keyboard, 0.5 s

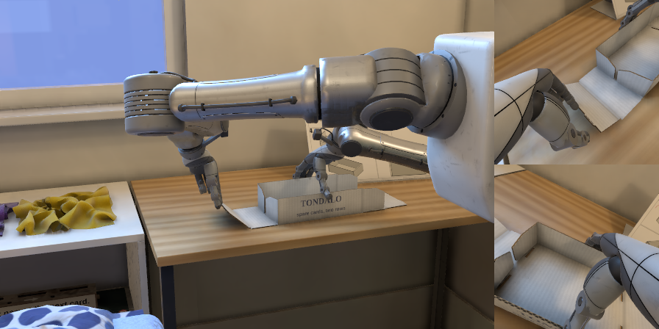R 161 494 1478, -22 96 -16, -33 8 94, 104, tips 6 -35 118, 25 136 119, 6 134 120, -11 136 115. L -77 476 1369, 29 93 -21, 1 -22 -98, 26, tips 14 -21 134, 15 -79 135, 7 -47 80, -11 -44 71. Base. Camera 1305, 0 27 96, 100 1 0

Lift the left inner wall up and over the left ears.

R> thumb 0 -4 -2 L> d21 r13 w7 z3 index 1 -2 0
